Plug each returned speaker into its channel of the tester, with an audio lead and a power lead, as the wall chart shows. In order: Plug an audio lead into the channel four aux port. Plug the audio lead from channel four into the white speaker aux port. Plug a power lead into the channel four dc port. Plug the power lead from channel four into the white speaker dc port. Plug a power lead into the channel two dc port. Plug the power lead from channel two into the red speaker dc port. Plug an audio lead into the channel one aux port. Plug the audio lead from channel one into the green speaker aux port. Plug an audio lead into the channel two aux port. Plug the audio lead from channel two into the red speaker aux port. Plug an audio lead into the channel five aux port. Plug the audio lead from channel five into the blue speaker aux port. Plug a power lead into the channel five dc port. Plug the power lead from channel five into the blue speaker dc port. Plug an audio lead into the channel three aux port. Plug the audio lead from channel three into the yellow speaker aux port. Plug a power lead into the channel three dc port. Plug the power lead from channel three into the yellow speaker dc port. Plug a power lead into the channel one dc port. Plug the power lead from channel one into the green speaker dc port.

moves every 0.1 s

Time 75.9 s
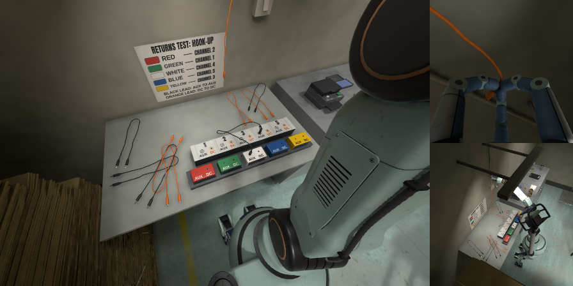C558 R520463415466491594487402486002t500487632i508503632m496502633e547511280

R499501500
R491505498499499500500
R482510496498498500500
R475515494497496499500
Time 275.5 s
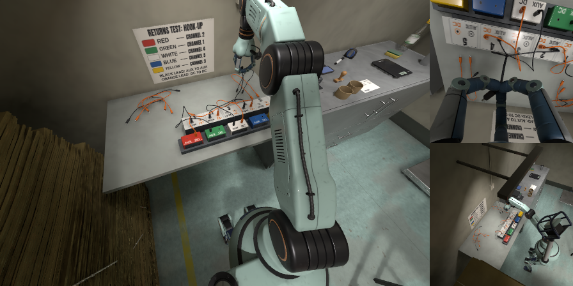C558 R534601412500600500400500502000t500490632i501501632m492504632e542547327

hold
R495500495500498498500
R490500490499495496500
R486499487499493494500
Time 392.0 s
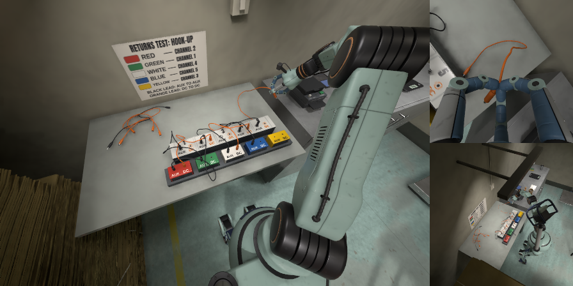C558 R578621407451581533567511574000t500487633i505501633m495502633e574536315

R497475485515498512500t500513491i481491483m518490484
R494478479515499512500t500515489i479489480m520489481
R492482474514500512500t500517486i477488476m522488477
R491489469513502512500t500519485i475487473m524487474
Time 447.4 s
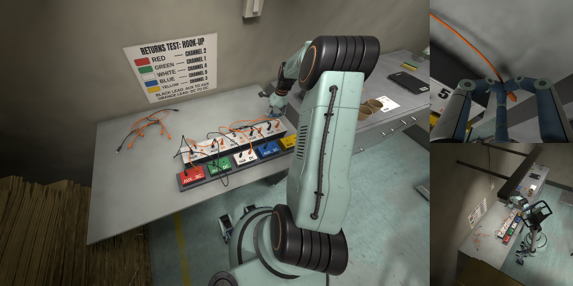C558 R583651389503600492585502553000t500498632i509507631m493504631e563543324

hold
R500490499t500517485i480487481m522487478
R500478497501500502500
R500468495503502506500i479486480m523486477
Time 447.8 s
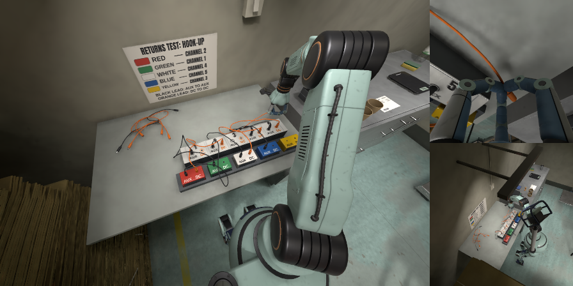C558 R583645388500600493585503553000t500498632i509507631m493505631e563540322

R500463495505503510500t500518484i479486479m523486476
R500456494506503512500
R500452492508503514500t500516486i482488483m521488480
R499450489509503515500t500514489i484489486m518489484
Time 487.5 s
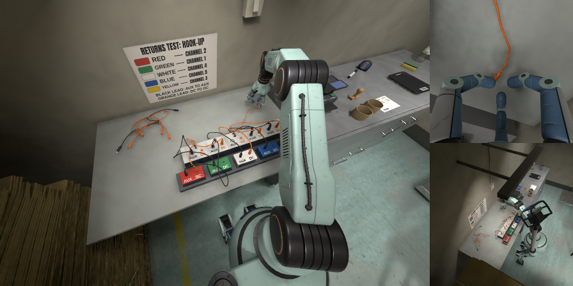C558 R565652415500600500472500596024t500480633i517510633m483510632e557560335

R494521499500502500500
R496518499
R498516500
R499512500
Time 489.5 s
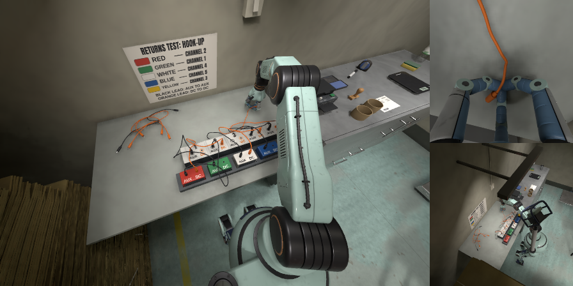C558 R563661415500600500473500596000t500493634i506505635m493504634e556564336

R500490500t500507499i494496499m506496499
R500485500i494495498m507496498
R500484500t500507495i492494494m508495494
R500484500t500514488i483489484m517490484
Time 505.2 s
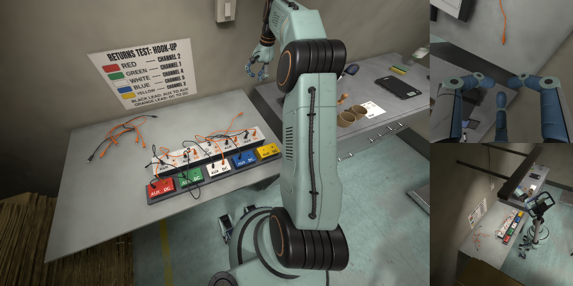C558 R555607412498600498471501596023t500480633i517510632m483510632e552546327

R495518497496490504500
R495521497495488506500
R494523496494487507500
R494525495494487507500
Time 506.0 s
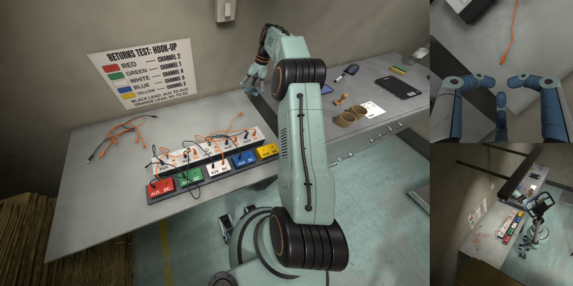C558 R549628408481596480435503576023t500480633i517510632m483510632e555559334

R494526496497487509500
R494525496497487510500
R494523495497488509500
R494520496498490508500
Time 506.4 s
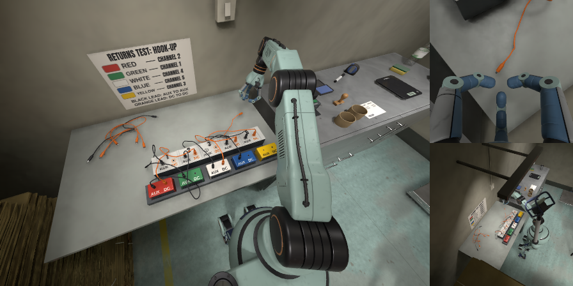C558 R547637406474593473423497564023t500480633i517510632m483510632e556568338

R494518496499492507500
R494516496
R494515496500499501500
R496509497
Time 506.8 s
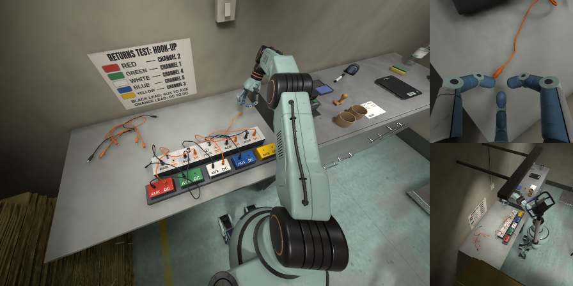C558 R544645404470590470419493558023t500480633i517510632m483510632e556571339

hold
hold
R496506496499499501500t500495500i505503500m495503500
R492512492
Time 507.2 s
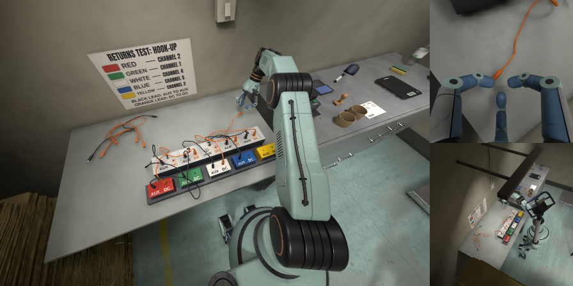C558 R542647403470590469418492557028t500478633i519511632m481511632e555571339

R490516490499498501500
R490517489498498502500
R491517491
R493515493
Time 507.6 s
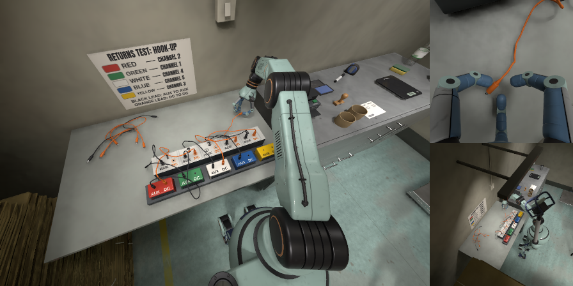C558 R539653399469589466418492556034t500475633i522512632m478512632e554570338

R495510495
R497507497
R499504499
hold
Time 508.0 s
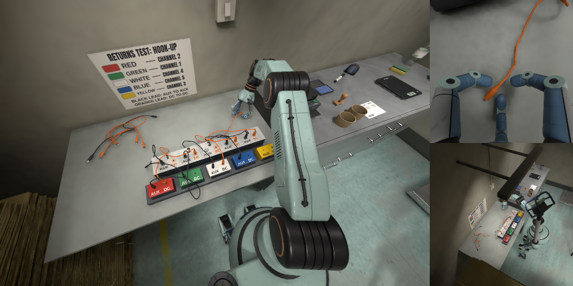C558 R537657398468589466418492556034t500475633i522513632m478513632e553570338

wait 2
R500500500t500506500i496498500m504498500
hold
Rm504498500
Rt500503500i496498500m504498500
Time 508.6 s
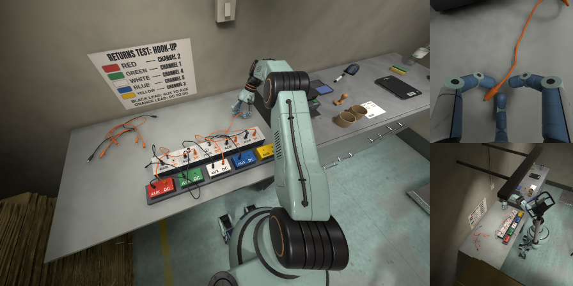C558 R537657398468589466418492556026t500480633i519511632m482511632e553570338

Rt500503500i496498500m504498500
Rt500503500i496498500m504497500
Rt500504500i496498500m504497500
Rt500504500i496497500m504497500
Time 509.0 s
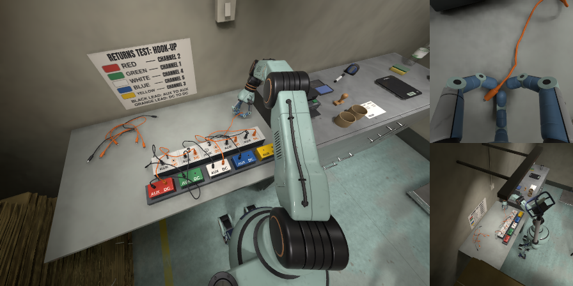C558 R537657398468589466418492556017t500484633i514509632m486508633e553570338

Rt500504500i496497500m504498500
Rt500504500i496497500m504498500
Rt500504500i496498500m504498500
Rt500505500i496498500m504498500
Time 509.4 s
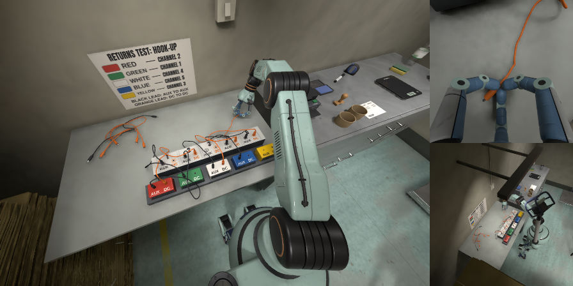C558 R537657398468589466418492556007t500489633i510506633m490506633e553570338

Rt500505500i496498500m504497500
Rt500505500i496498500m505497500
Rt500504500i496497500
Rt500507495i491495493m509495493
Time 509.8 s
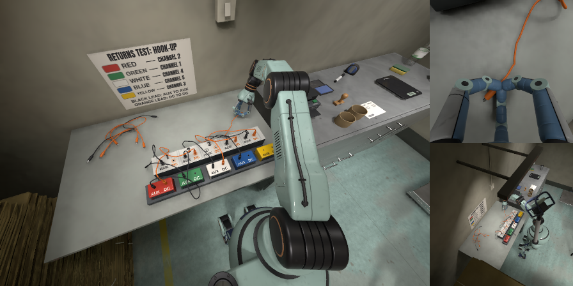C558 R537657398469589466418492556000t500493634i507504633m493504634e553570338

Rt500514489i483490485m517490484
Rt500518484i478487477m523487476
Rt500517486m522487478
Rt500515488i481489482m520488481
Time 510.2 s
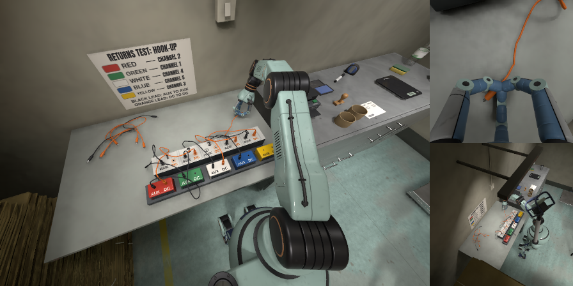C558 R537657398469589466418492556000t500495632i506504632m495504633e553570338

Rt500510492i486492488m515492487
Rt500506495i491495493m510495492
Rt500502498i496499497m504498497
Rt500501499i498500499m502500498
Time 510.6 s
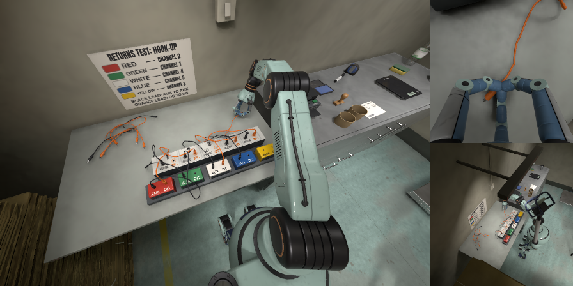C558 R537657398469589466418492556000t500494633i506504633m494504633e553570338

Rt500501498i498500498
Rt500501498m503499497
hold
hold
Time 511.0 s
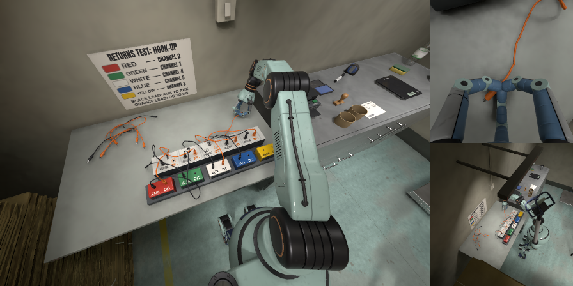C558 R537657398468589466418492556000t500493632i506505632m494505633e553570338

hold
Rt500502499
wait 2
R500499500
R500496500
R500492500
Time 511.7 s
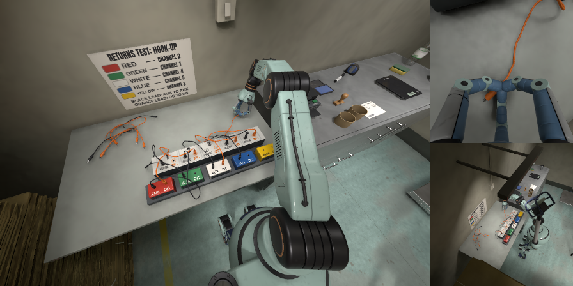C558 R537656398468589466418492556000t500493632i506505632m493505633e553569338

R500489500
R500487500
R500485500
R500484500
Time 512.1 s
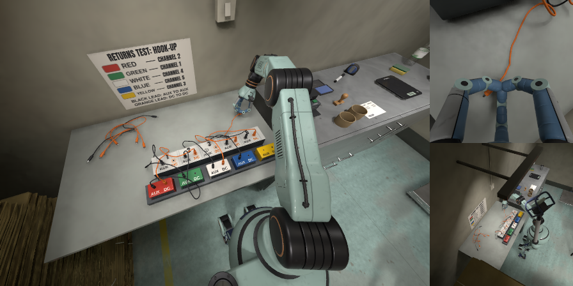C558 R537651398469589467418492556000t500493632i506505632m493505633e553566337

R500484500
R500488500
R500494500
Rt500503499
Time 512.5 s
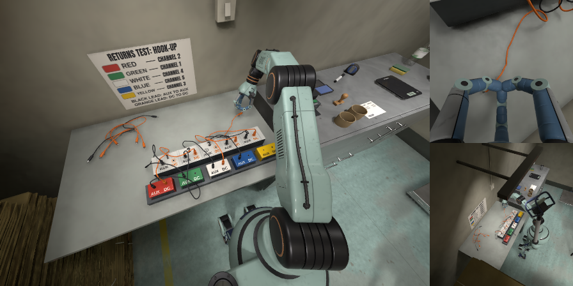C558 R537646398469589467418492556000t500493632i506505632m493505633e553564336

hold
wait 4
R499500500
hold
hold
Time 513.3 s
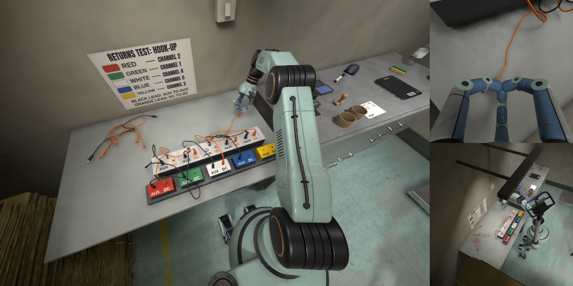C558 R537645398469589466418492556000t500494632i507505632m493505633e553564336

hold
R500495500t500500499i499500499m501499498
R500490500t500491501i507504501m493504500
R500488500t500481501i516509501m484509500
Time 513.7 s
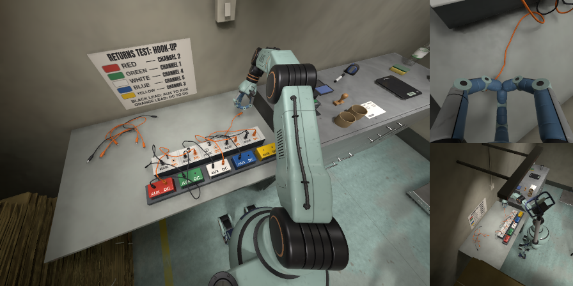C558 R537643398469589466418492556006t500489633i509507632m491507632e553563336

R500489500t500479502i518510501m482510501
R500493500i513507500m487507500
Rt500494500
Rt500498499
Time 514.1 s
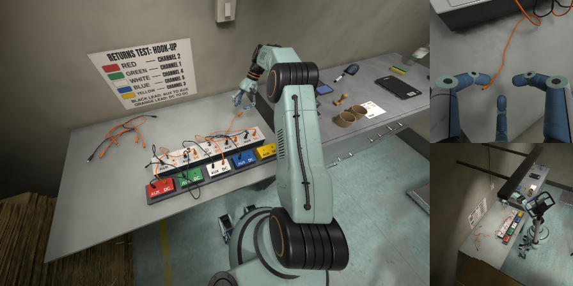C558 R537640398469589467418492556042t500471634i525515633m475515633e553562335

Rt500500498i501500500
hold
R501500501t500507499i496497500m504497500
R504501506501501499500t500506500
R507501510502502497500i496497500m504497500
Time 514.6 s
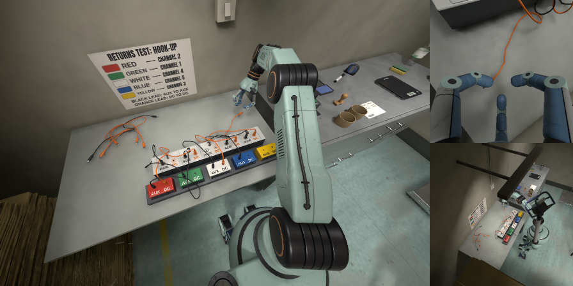C558 R538641399469589468418492557033t500477632i522513633m478513633e553563336

R505501508504503494500t500502500i496497500m504497500
R502501504507505491500t500502500i496497500m504497500
R501502502509506489500t500502500i497498500m503498500
R501502501511506489500t500501499i496498498m503498498
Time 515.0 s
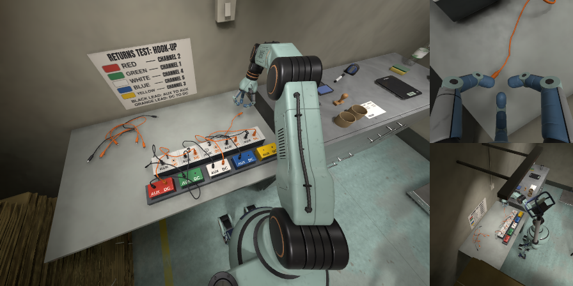C558 R540642402480596479422497562026t500479632i518510633m482510632e551557333

R500502501511505490500t500507496i489494493m511494493
R500503501509504492500t500501499i496498498m504498498
R501508502506502494500t500506497i492495495m509495495
R501512502503501497500t500497503i506503504m494503504
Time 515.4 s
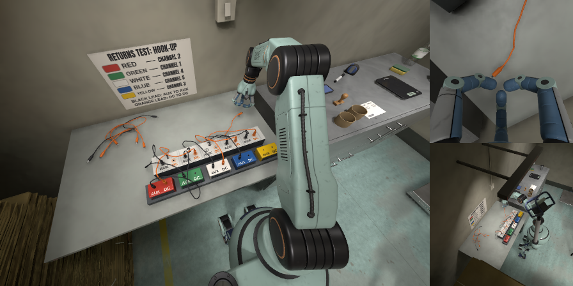C558 R540644402489599491425498566011t500483630i510506628m490506628e548549329

R501509501
R500503500
Rm497502502
hold
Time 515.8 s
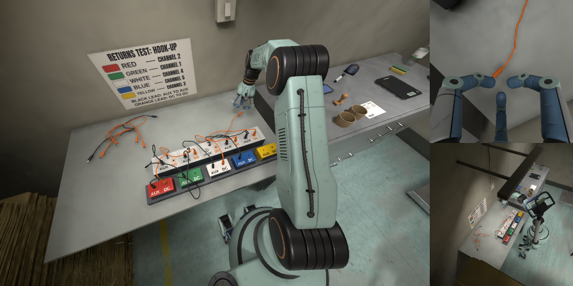C558 R540646402489599491425498566023t500480633i517509632m483510632e547549329

R499501500t500495500i505503500m495503500
R497507497
R494514494499500501500
R492518493499500502500
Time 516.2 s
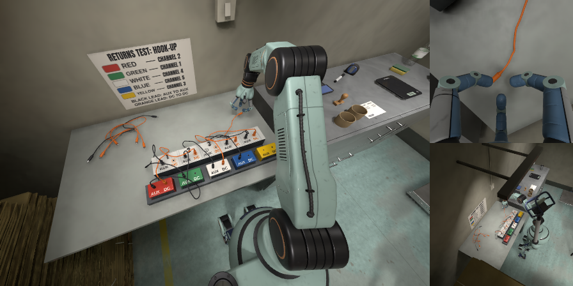C558 R539650401488599490425498566033t500475633i521512632m479512632e547550329

R492520493499500502500
R494518494499500502500
R496516496499500501500
R498513498
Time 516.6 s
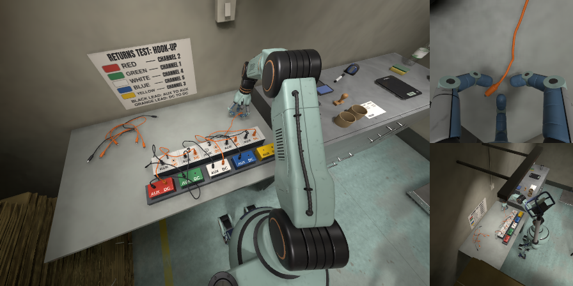C558 R536657399486598489425497566034t500475633i522512632m478512632e546553331

R499509499
R499504499
hold
R500500500
hold
Rt500506500i496498500m504498500
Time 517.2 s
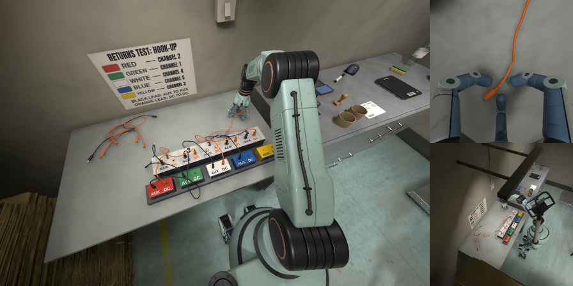C558 R536659398487599489425497566034t500475633i522512632m478512632e546554331

hold
Ri496498500m504498500
Rt500503500i496498500m504498500
Rt500503500i496498500m504498500
